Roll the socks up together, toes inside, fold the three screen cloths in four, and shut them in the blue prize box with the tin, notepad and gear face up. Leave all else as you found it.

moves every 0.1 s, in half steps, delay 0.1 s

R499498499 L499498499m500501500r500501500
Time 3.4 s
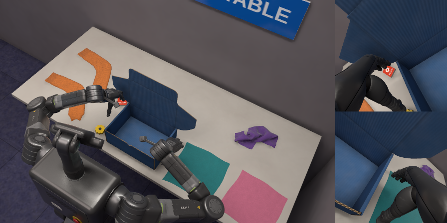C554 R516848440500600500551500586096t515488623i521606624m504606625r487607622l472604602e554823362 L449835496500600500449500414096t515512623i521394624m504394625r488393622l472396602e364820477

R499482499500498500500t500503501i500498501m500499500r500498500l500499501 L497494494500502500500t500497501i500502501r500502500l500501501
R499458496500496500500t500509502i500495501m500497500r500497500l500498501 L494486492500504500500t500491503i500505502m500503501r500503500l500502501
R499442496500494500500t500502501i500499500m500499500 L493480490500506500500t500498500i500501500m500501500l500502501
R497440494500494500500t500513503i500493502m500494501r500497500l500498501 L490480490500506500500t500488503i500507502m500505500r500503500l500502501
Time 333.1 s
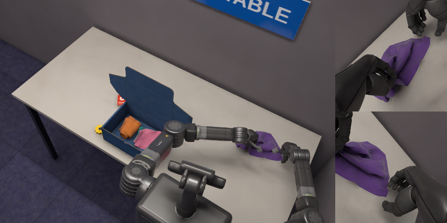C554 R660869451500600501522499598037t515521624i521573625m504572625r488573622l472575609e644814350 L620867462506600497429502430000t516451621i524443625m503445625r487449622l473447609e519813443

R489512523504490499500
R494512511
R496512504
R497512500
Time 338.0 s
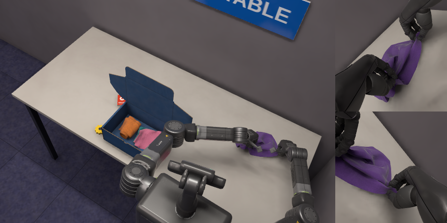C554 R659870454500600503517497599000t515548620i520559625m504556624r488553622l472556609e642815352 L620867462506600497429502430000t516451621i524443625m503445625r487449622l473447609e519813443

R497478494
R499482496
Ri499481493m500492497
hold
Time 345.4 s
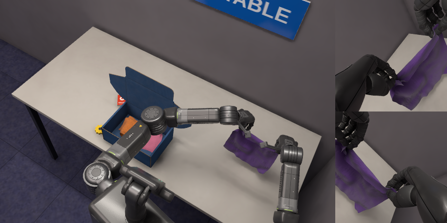C554 R630813422504599510537489592000t516549621i524558625m505556625r488552622l472554609e600791322 L597813450509599506416510446000t516450621i524443625m503445625r487449622l473447609e495786441

B492508492
hold
R508502497
hold
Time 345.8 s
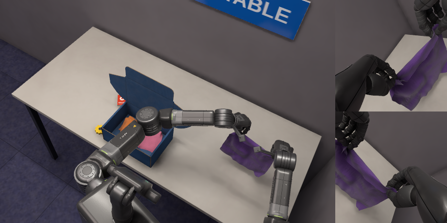C554 R628814419504599510539489591000t516549621i524558625m505556625r488552622l472554609e597791320 L595814448509599505415510448000t516450621i524443625m503445625r487449622l473447609e494786441

hold
hold
hold
hold
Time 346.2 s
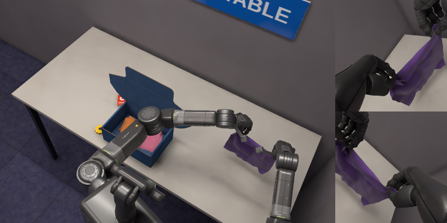C554 R628813419504599510539489591000t516549621i524558625m505556625r488552622l472554609e598791319 L595814447509599506415510448000t516450621i524443625m503445625r487449622l473447609e493786442

hold
hold
hold
hold
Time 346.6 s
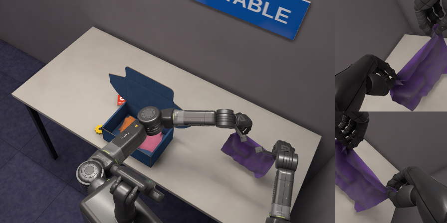C554 R628814419504599510539489591000t516549621i524558625m505556625r488552622l472554609e598791319 L596814447509599505415510448000t516450621i524443625m503445625r487449622l473447609e493786441

hold
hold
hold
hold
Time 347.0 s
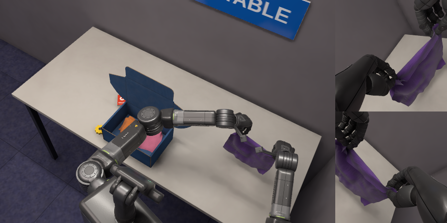C554 R628814419504599510539489591000t516549621i524558625m505556625r488552622l472554609e598791319 L596814447509599505415510448000t516450621i524443625m503445625r487449622l473447609e493786441

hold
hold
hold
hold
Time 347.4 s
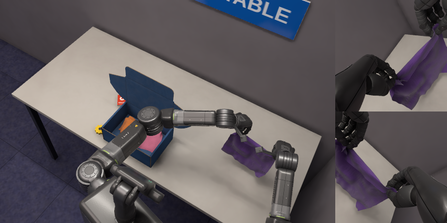C554 R628814419504599510539489591000t516549621i524558625m505556625r488552622l472554609e598791319 L596814447509599505415510448000t516450621i524443625m503445625r487449622l473447609e493786441

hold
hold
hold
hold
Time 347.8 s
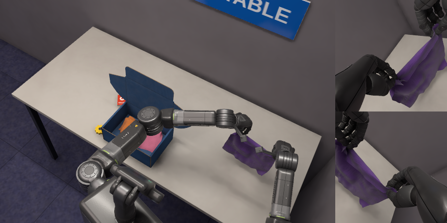C554 R628814419504599510539489591000t516549621i524558625m505556625r488552622l472554609e598791319 L596814447509599505415510448000t516450621i524443625m503445625r487449622l473447609e493786441

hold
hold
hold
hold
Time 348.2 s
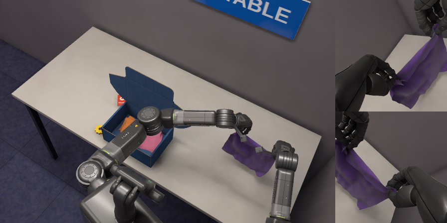C554 R628814419504599510539489591000t516549621i524558625m505556625r488552622l472554609e598791319 L596814447509599505415510448000t516450621i524443625m503445625r487449622l473447609e493786441

R493498533500498500500 L487498530500496500500
R489500568500494500500 L479500558500494500500
R483502585500492500500 L472502571500492500500
R482502575500494497500 L469506562499492499500
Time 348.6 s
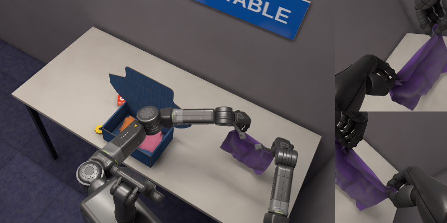C554 R627814427503599510537490592000t516549621i524558625m505556625r488552622l472554609e594790331 L593814455508599506417510446000t516450621i524443625m503445625r487449622l473447609e491787444

R483502559500494497500 L470506550501492499500
R483506548501494499500 L473506538501492499500
R483508540501492499500 L476506530500492500500
R484510533501492499500 L477510525500492500500
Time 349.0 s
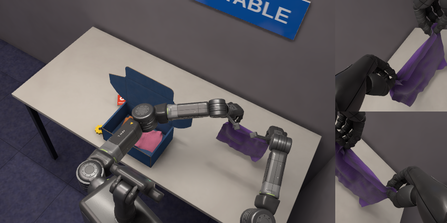C554 R624816440503599510532490594000t516549621i524558625m505556625r488552622l472554609e588788342 L588816465509599506420511441000t516450621i524443625m503445625r487449622l473447609e486788447

R484512524500494500500 L479512518500492500500
R484514516500494500500 L479514513500492500500
R482518504501496499500 L480518503501494499500e484506510
R480522494504498499500 L480524492
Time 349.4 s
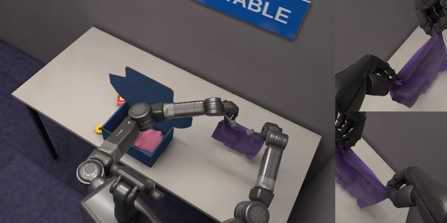C554 R621819445503599510527490596000t516549621i524558625m505556625r488552622l472554609e585790345 L584819469508599507424511436000t516450621i524443625m503445625r487449622l473447609e482790449

R479532482 L476530482503498497500
R475538475503498500500 L473536473503498497500
R472542469503498500500e524534450 L470540468
R472542466504498499500 L472542463501498499500
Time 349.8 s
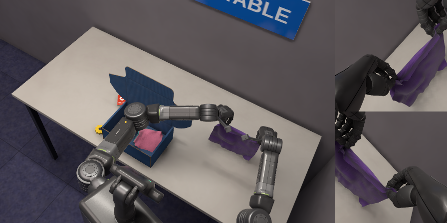C554 R616826442504599512526487596000t516549621i524558625m505556625r488552622l472554609e590797337 L579826465510599509425513435000t516450621i524443625m503445625r487449622l473447609e476795452

R472542460 L472544460501498499500
R473542459503500500500 L473542459503500497500
R472544455503500500500 L472542455
R470546453503500500500 L470544453501500499500
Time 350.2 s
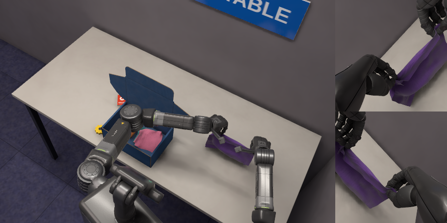C554 R611835434505599515526485595000t516549621i524558625m505556625r488552622l472554609e594804325 L574835457512599510425516435000t516450621i524443625m503445625r487449622l473447609e471801453

R470546451503500500500 L469546452501500499500e480526503
R470546451503500500500 L469548452501500499500e482524501
R469546452 L467548453501500499500e483526500
R467546453 L470546453
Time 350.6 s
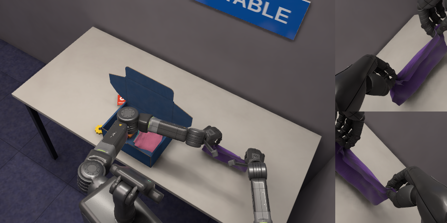C554 R605845424505598517526482595000t516549621i524558625m505556625r488552622l472554609e596810313 L568845448513599511426517435000t516450621i524443625m503445625r487449622l473447609e467806454

R469546455 L470546453
R470546453 L470546453
R472544455 L470544456
R472540458 L472540458
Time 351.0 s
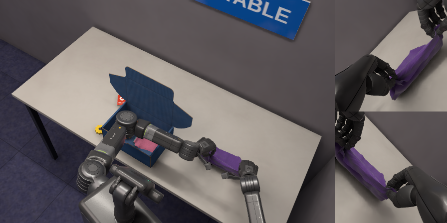C554 R599855415505598517526483595000t516549621i524558625m505556625r488552622l472554609e595816304 L562855438513598512426517435000t516450621i524443625m503445625r487449622l473447609e465813452

R473536462 L475536460
R476532462 L475532463499500501500e497518494
R477530466499498501500 L477530466e499514496
R479526467497498500500 L479528467499500501500
